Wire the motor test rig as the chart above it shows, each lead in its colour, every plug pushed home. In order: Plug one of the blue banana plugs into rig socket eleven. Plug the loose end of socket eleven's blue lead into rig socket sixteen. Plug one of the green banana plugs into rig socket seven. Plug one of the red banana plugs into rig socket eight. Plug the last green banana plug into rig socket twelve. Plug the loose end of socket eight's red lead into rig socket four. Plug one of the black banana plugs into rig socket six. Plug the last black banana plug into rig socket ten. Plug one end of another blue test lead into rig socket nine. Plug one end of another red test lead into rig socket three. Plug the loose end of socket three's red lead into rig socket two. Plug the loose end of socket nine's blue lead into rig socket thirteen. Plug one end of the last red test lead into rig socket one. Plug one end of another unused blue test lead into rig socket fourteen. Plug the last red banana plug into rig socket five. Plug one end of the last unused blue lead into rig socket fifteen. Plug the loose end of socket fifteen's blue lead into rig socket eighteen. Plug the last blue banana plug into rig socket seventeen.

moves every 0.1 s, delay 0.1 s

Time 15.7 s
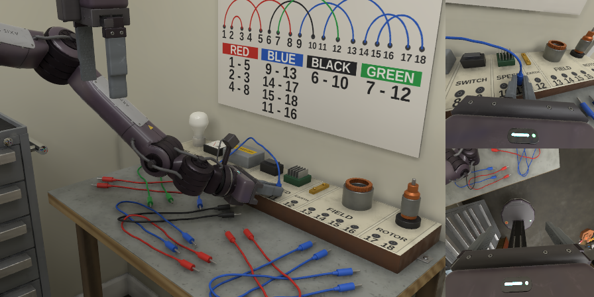C520 R461539406500600500553500415110e469456327 L532618497585533541543500410011e419543492

L499501500500500500510
L499500500
hold
L500499499
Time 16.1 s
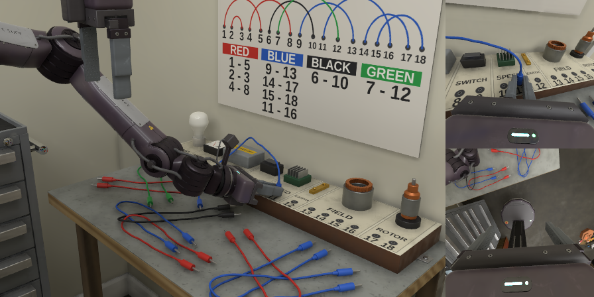C520 R462540406500600500553500415110e469456327 L532618497585533541543500410011e419542493

L500499499
hold
hold
hold
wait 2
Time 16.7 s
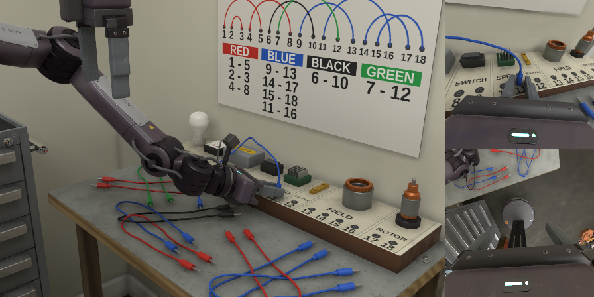C520 R461540406500600500553500415110e468456327 L532618497585533541543500410021e419542493

L495497498
L490494496
L483489493497500501500
L475483490492499502505
